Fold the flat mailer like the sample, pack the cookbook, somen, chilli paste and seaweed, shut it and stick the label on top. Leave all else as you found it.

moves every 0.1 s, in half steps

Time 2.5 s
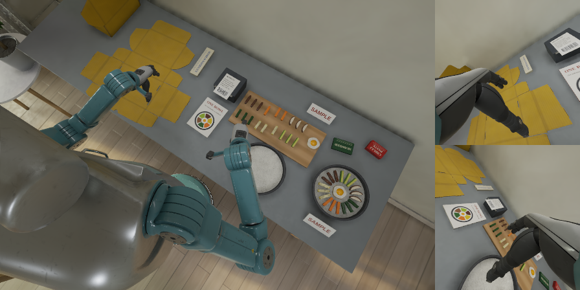C575 R512710311500600500523500597096t515488623i521606624m504606625e521682218 L427712370500600500477500403096t515512623i521394624m504394625e363692312

hold
B500503500
B502511498
B504522496
B505533495
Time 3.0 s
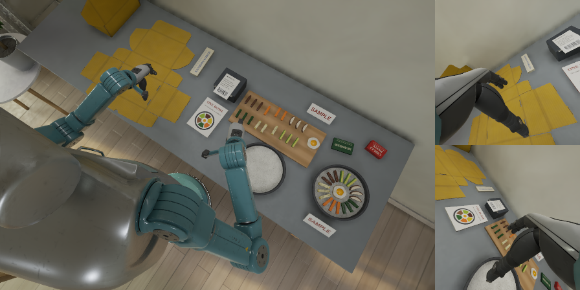C575 R507710312500600500524500597096t515488623i521606624m504606625e516682220 L423712372500600500476500403096t515512623i521394624m504394625e359692314

B506543493
B508551492
B509557491
B509561490
B510564489
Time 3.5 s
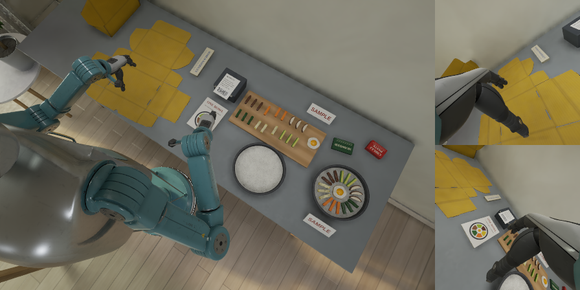C575 R481710321500600500527500596096t515488623i521606624m504606625e489682227 L398712384500600500473500404096t515512623i521394624m504394625e334692327

B510565489
B510563490
B509560491
B509555491
B508548492
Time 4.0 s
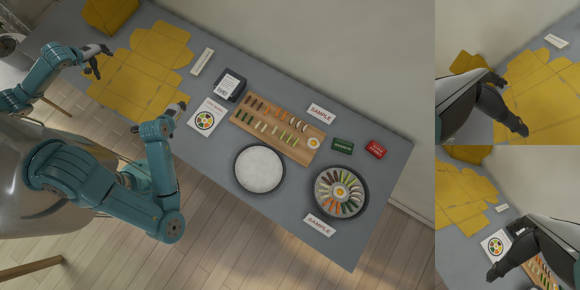C575 R452710331500600500530500595096t515488623i521606624m504606625e456682238 L372712398500600500469500405096t515512623i521394624m504394625e306692344

B506539493
B504530495
B503520497
B501509499
hold
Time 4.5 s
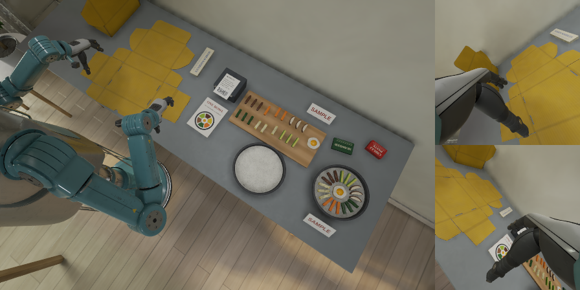C575 R441710336500600500532500595096t515488623i521606624m504606625e442682243 L362712403500600500468500405096t515512623i521394624m504394625e293692351

hold
hold
hold
hold
hold
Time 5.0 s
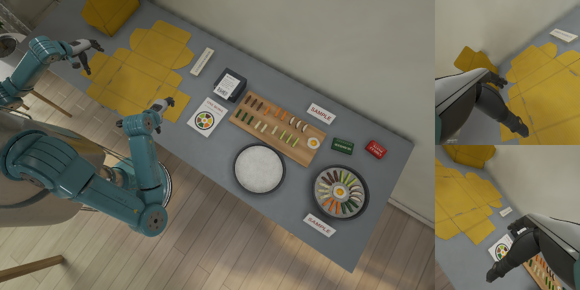C575 R442710335500600500532500595096t515488623i521606624m504606625e442682243 L363712403500600500468500405096t515512623i521394624m504394625e294692351

hold
R499500528502494499500 L492500506502506499500
R496500558503486500500 L481498511503514498500
R496500582506480501500 L473498517503520498500
R496500592506478501500 L470498520505522496500
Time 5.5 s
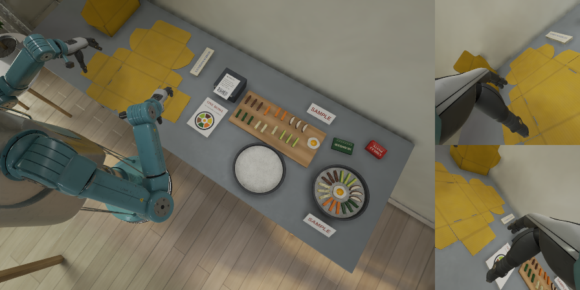C575 R441710348500600502521498598096t515488623i521606624m504606625e446684252 L359712405501600502458503409096t515512623i521394624m504394625e288692351

R497500597507478500500 L467498519505522496500
R495500598507478500500 L467498519505522496500
R493500598507478500500 L467496519505522496500
R495500598507476500500 L467498519505522496500
R495500598508476501500 L467498519505522496500
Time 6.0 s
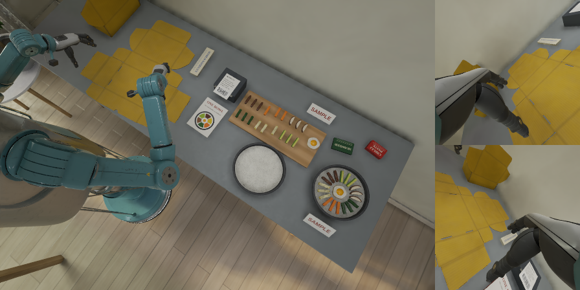C575 R440710374499600508501492600096t515488623i521606624m504606625e450686276 L350711410505600506441508420096t515512623i521394624m504394625e275690353

R495500598508476501500 L467498519504524495500
R494500596507478500500 L468498521504524495500
R497500597507478500500 L468498521505522496500
R495500598507478500500 L468498521505522496500
R496500595507478500500 L469498518505522496500
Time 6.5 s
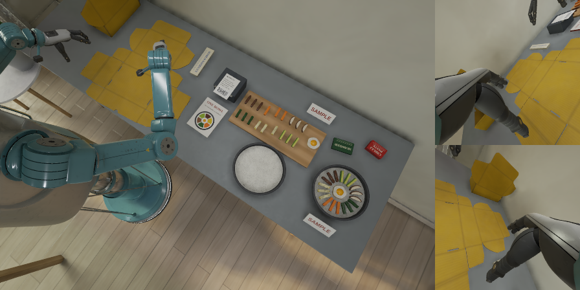C575 R439710400497599513480487597096t515488623i521606624m504606625e448682299 L342711416510599509426514434096t515512623i521394624m504394625e263685355

R497500580506482501500 L472498516503518498500
R497500560506486501500 L480498513503514498500
R498500531503492500500 L490498507502508499500
hold
hold
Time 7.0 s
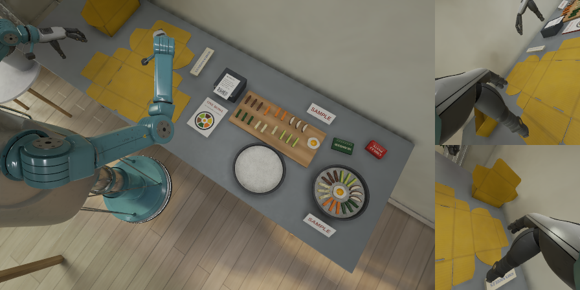C575 R438710410495599515472485595096t515488623i521606624m504606625e445678311 L339710418512599510421516441096t515512623i521394624m504394625e258682356

hold
R500500500
R500504500 L500504500
R500514500e497516500 L500514500e497510502
R500528500e500532500 L500530500e494524505
R500542500e503544500 L500542500e495538506
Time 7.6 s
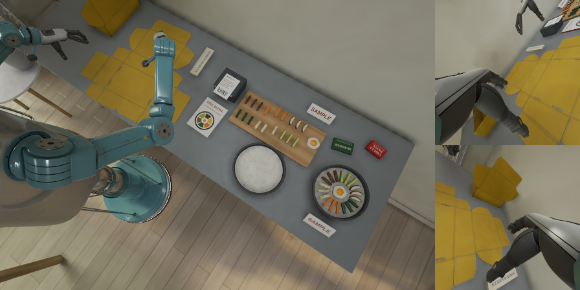C575 R438714410495599515472484595096t515488623i521606624m504606625e445681311 L339714418512599510421516441096t515512623i521394624m504394625e258684356

R501552502e504548499 L500550500e495544504
R500558500e504550499 L500556500e497546502
R500550500e504548499 L500552500e497544502
R500542500e506546501 L500544500e498542504
R500540500e506544501 L500540500e496542505
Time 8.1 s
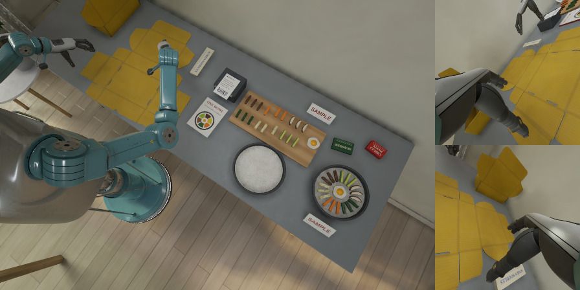C575 R438727410495599515472485595096t515488623i521606624m504606625e446694311 L339727418512599510421516441096t515512623i521394624m504394625e257696357

R500542500e506546501 L500542500e496542505
R500544500e506546501 L500544500e496542505
R502542499e506546501 L500542500e498542507
R500542500e507546500 L500542500e496542505
R500542500e508544501 L500542500e498542507
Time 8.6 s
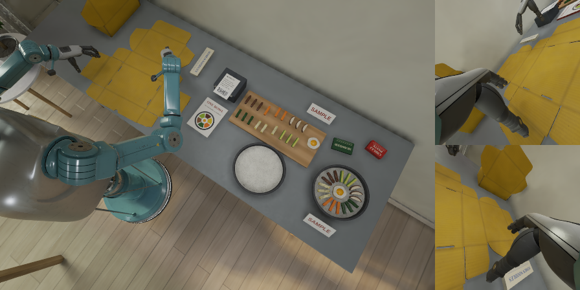C575 R438738410495599515472484595096t515488623i521606624m504606625e447706311 L339738418512599510421516441096t515512623i521394624m504394625e256707358

R500540500e508544501 L500540500e498542507
R500532500e510542503 L500532500e494538509
R500520500e511532502 L500518500e494528509
R500504500
hold
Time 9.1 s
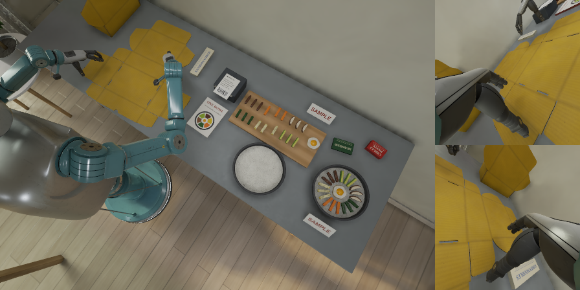C575 R438745410495599515472485595096t515488623i521606624m504606625e450715311 L339745418512599510421516441096t515512623i521394624m504394625e255715360

hold
hold
hold
R501528502 L500528500
R501552502 L500552500
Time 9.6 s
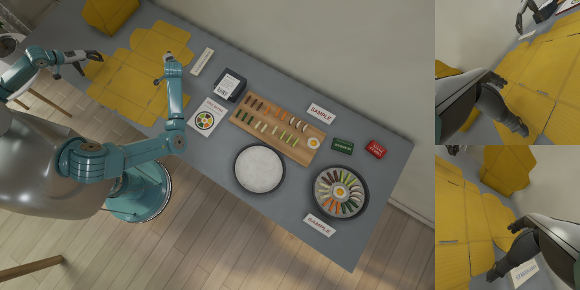C575 R438746411495599515472484595096t515488623i521606624m504606625e449715311 L339746418512599510421516441096t515512623i521394624m504394625e255715359

R500566503 L500564500
R500562503 L500560500
R500550500 L500548500
R502534499 L499534498
R503520500 L500522500
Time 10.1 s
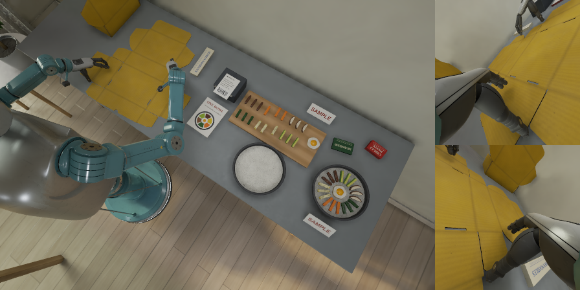C575 R438760411495599515472485595096t515488623i521606624m504606625e446718310 L339760418512599509421516441096t515512623i521394624m504394625e256718356

R500514500 L500514500
L500508500
hold
R500504500
hold
L500502500499500498500
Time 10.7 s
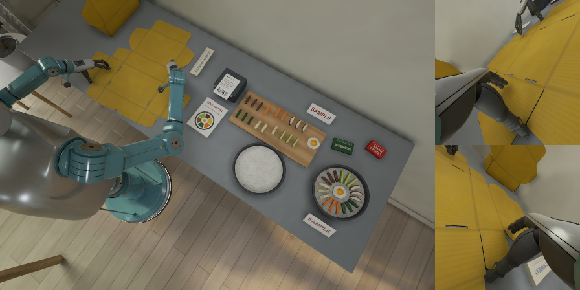C575 R438761411495599515472485595096t515488623i521606624m504606625e446718311 L339762417512599509421515441096t515512623i521394624m504394625e257719355

hold
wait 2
R500508500 L500508500t501500500
R500512500 L500510500
Rt501501500 L500510500
hold
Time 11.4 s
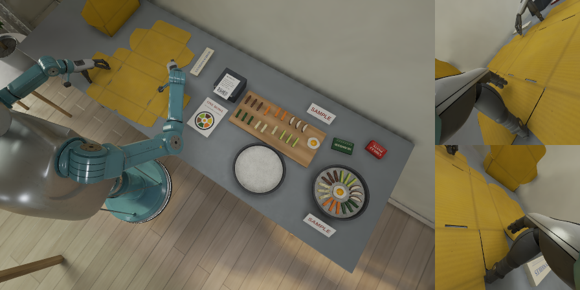C575 R438762411496599514472485595096t515486623i521606624m504606625e445718311 L339762418512599509421515441096t515513623i521394624m504394625e257719356

hold
L499510498t501498501
Rt500503501
hold
Lt501498501
hold
Rt501503501
Rt501504501
hold
R499510498
R493508498 L506506501t501497501
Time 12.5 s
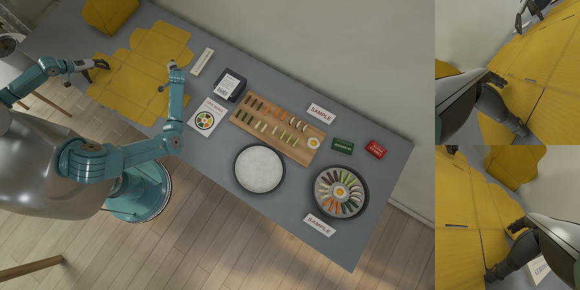C575 R438762411496599514472486595096t515487622i521606624m504606625e446718311 L339762418512599509421515441096t515513623i521394624m504394625e257719356

R489504498t501505501 L508504501
R489504508 L504502492
R489504523t503505501 L496502478
R486504538503500500500 L489502466
R485506546 L488504457t504497501
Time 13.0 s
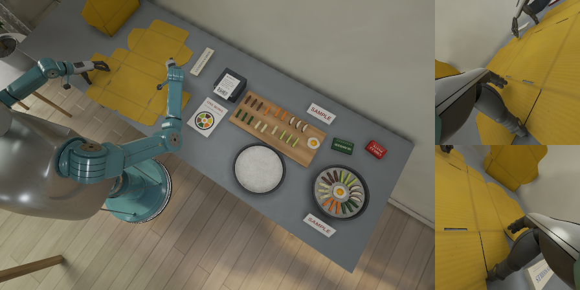C575 R436761415496599514471486595096t514489623i521606624m504606625e444717315 L339762414512599509420515441096t513512623i521394624m504394625e255719353

R485506541t504503500 L490504463
R488502531 L494500472t505497501
R494492519 L495490484t506498501
R498478504t505503501 L496478495
R496468478503498500500 L497470510500502500500
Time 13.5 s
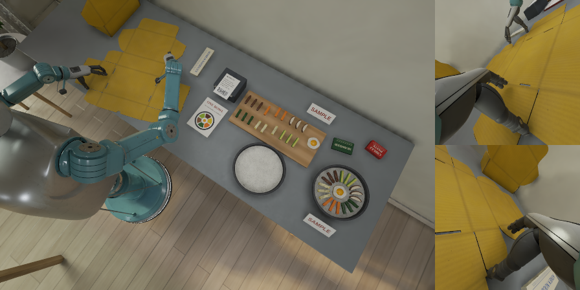C575 R434759421496599514471485595096t517492623i521606624m504606625e441714321 L337759408513599509421515441096t518510624i521394624m504394625e251718350

R494468452500494500500t500499501 L499466526498506501500t499501500
R491464434498490501500t498496500 L500462537498508501500t497502499
R489460428498490501500t497496500 L501460542498510501500
R490466436497492500500t498497500 L502464536500508500500
R491476452497494500500 L502474526500506500500
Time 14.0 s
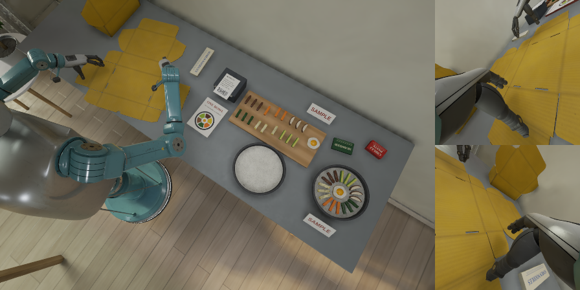C575 R432750406495599514465485592096t516488623i521606624m504606625e449717307 L336750417512599507417514447096t516512623i521394624m504394625e252713359

R495488474 L501488514
hold
R500500500
hold
hold
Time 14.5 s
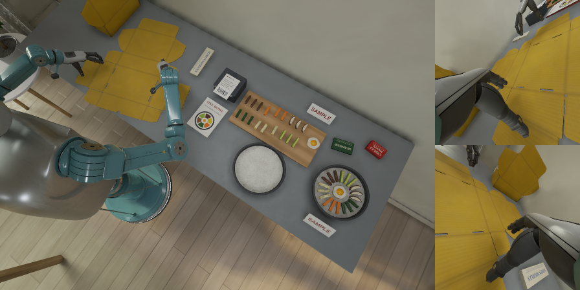C575 R432748403495599513464486592096t515488623i521606624m504606625e450717305 L337748418512599507416514448096t515512623i521394624m504394625e253712361

Lm500502500
Li498500500m500519499
Li496500499m500544485
Li495500499m501555462
Lm502541456
Lm502517469
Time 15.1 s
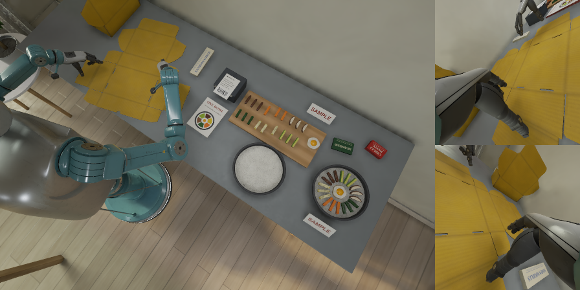C575 R432748403495599513464486592096t515488623i521606624m504606625e450717305 L337748418512599507416514448072t515512623i516398625m505452591e253713361

hold
Lm500501494
Lm500500496
Lt500501500m500500497
hold
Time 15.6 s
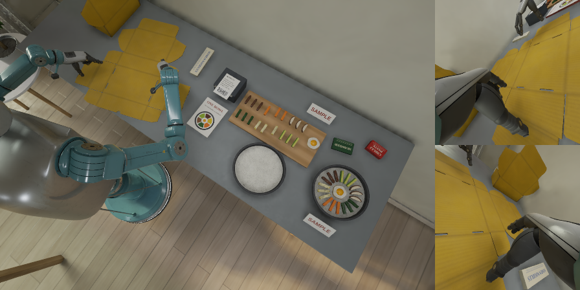C575 R432748403495599513464486592096t515488623i521606624m504606625e450717305 L337748418512599507416514448070t515512623i516398625m506456575e253713360

hold
Rm500498500
Ri498500500m500481499
Ri496500500m500456485
Ri495500500m501445462
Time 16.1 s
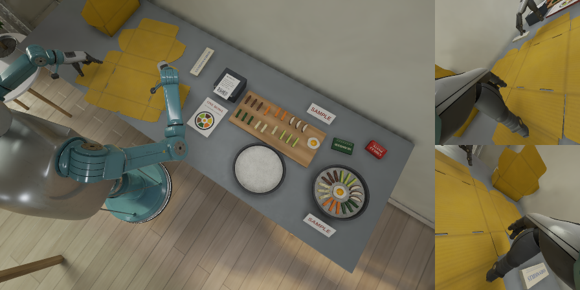C575 R432748403495599513464486592085t515488623i518605624m504572617e450717305 L337748418512599507416514448070t515512623i516398625m506456575e253713361

Rm502459456
Ri498500500m502483469
hold
Rm500499494
Ri500499500m500500496 Li499500500
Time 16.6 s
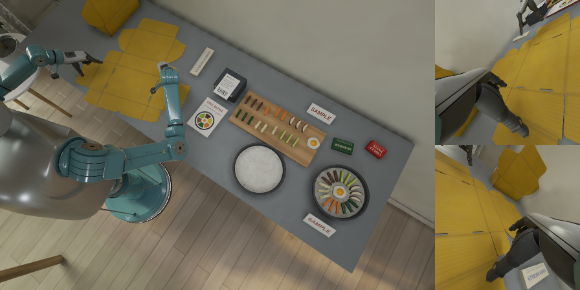C575 R432748403495599513464486592071t515488623i516605624m506544577e450717305 L337748418512599507416514448070t515512623i516399625m506456575e253713360

R503502508500498500500t500505501i500494501m500500497 L505500516500502500500t500494501i499505500
R508504521500496500500t500511501i500489501 L514502542501504502500t500489501i500511500
R512504536500494500500t500512501i500486498 L520506567501506502500t500488501i500511497
R513504545500494500500t500511499i500486492 L525508584500508500500t500489499i500511491
R516506548500494500500t500510493i500487484 L527506590500508500500t500489493i501511483
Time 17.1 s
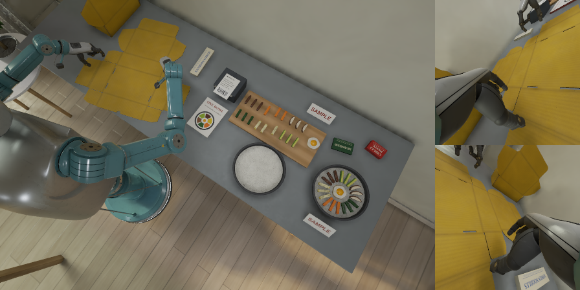C575 R434749410494599512460486590046t515503624i516585620m506544575e449715312 L341750433512599506413514452046t516497624i515416620m506456575e261711368

R516506548500494500500t500512486i500489486 L528506591500508500500t500488485i501510485
R515506541500494500500t501511484i500497492 L525506581500506500500t500489484i500503492
R512504533t499504491i500498497 L519504566501506502500t500496491i500502498
R507502520502498499500t499501497i500501500 L511502542t500499497
R503500508t499504500i500496499m500500498 Lt500497500i501504499m500500499
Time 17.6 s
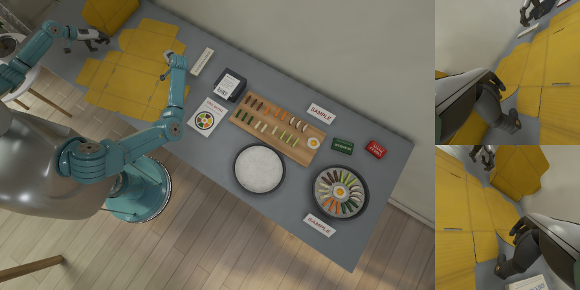C575 R437751419494599512456486589032t515514609i516578608m506544575e446710322 L346751450512599506411513457031t516485609i516423608m506456575e278706379

Rt501503498i500499500m500500499 Lt500498498i500500499
Rt501504499i501497499 Li500499500
Rt501500498i500501500m500500501
R501506502 L500506503m500500501
R505526506 L500526510
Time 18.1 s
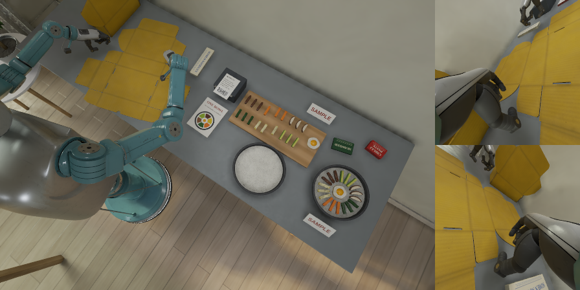C575 R437751419494599513456486589028t516517607i516577608m506544574e446710322 L346751450512599506411513456029t516483607i516423608m506456574e278706379

R508548514 L502546516500500497500
R510558517 L501558519
R509556516 L502556516
R506544508500500500500 L500544510
R502530503 L500532503
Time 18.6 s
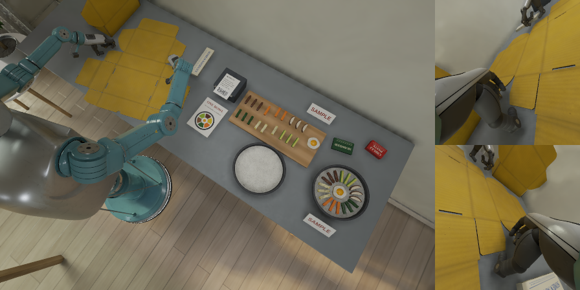C575 R439764422494599512456486589028t516517607i516577608m506544574e441709327 L346764454513599506411514457029t516483607i516423608m506456575e287707380

R500520500 L500520500
R500512500500500500500 L500514500
R500506500
hold
R500504500
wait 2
R494504502 L506502498
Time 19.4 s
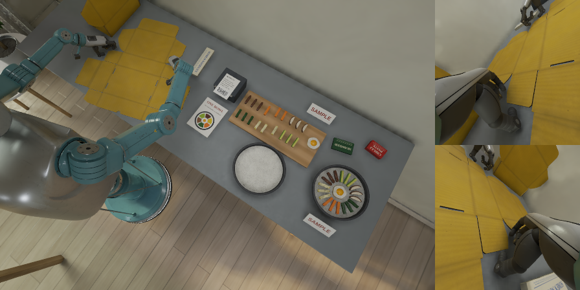C575 R439766422494599512456486589028t516517607i516577608m506544574e440709328 L346766454513599506411514456029t516483607i516423608m506456575e288707380

R485502506t499500500 L516502495
R480498507 L520498493
R488492504 L510490497
R490486503t502500500 L509484498t502499500
R492480503 L508480497
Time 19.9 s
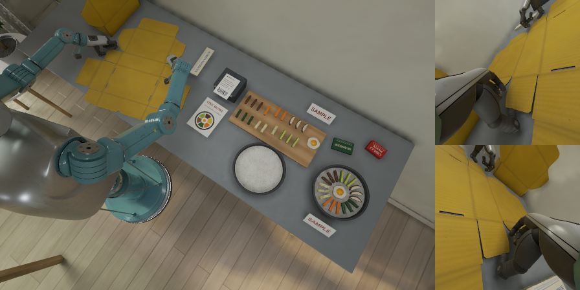C575 R437765423494599512456486589029t513516607i516577608m506544574e440709328 L348765453512599506411514457030t513484607i516423608m506456575e288707380

R490478503t504501500 L509478496t504498499
R488472504 L512474496
R482466506t505502499 L518466494t505498499
R476460508 L524460492t505498499
R466458511t506503498 L533458488
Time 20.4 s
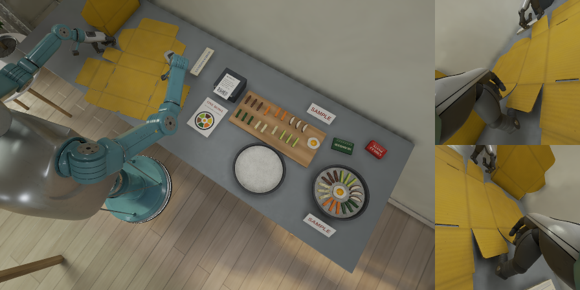C575 R435757424494599512456486589029t514516607i516577608m506544574e441709328 L350757453512599507411514457029t514483607i516423608m506456575e286706380

R458462514 L541460485t506498499
R449468518t506502499 L551466482
R443476520 L556476481
R438488521 L559488479
R435498520t503499500 L561498478t503502500
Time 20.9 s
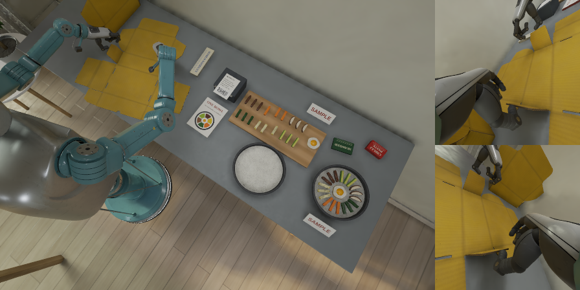C575 R423747428494599513456486589026t519520605i516577608m506544574e438707331 L362747449513599506411514457026t518480606i516423608m506456575e289705382

R438512521500504500500t501498501 L561510478500496500500t501503501
R446526518500510500500t501496501 L554526482500490500500
R456538515500516500500t499495501 L544538485498482501500t499504501
R465542516501524502500t498496501 L537544490500474500500
R474538515500530500500t498498500 L531538495502470499500t498502500
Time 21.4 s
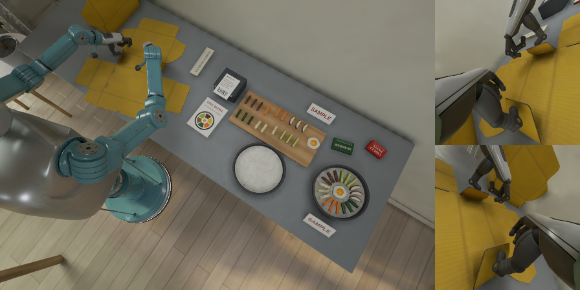C575 R411753433495599513466486593029t519516607i516577608m506544574e430710334 L375753445511599507417513446029t519483607i516423608m506456575e298708379

R480540510502532499500t498499500 L520540497502468499500
R490540507502532499500t498499500 L511540502500468500500t498501500
R498542504500530500500t498500500 L504540502500470500500
R502534503500524500500 L500534503502476499500
R504528499502516499500 L495528504500484500500t499500500
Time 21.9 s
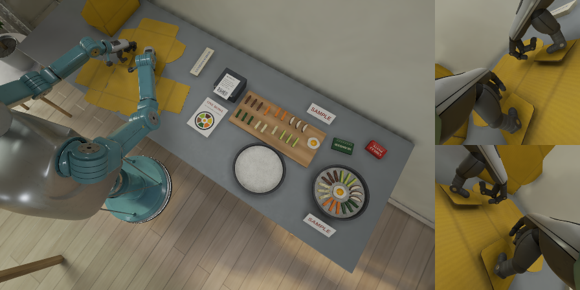C575 R408763434498599513492487599030t516516607i516577608m506544574e422714333 L378763445510599510434514426030t516484607i516423608m506456575e304712374

R503504500502500499500 L498504501500500500500
R499478498500482500500 L503476498501518502500
R508450497500468500500t500500499 L493448500501532502500
R523430488500462500500 L474430505500538500500t500499499
R548438477500462500500 L447440512500538500500
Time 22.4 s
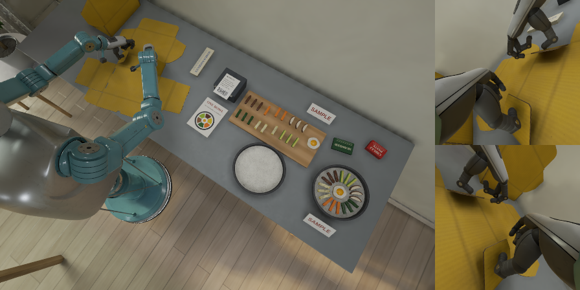C575 R411755433497599513476486596029t516517607i516577608m506544574e428712333 L375755445510599509423514438029t516484607i516423608m506456575e299709377

R566460471500462500500 L430462520499538498500
R557482476498470501500t501500500 L440482517499530498500
R529492489 L472492509
L494498502
R500502500500500500500 L500500500
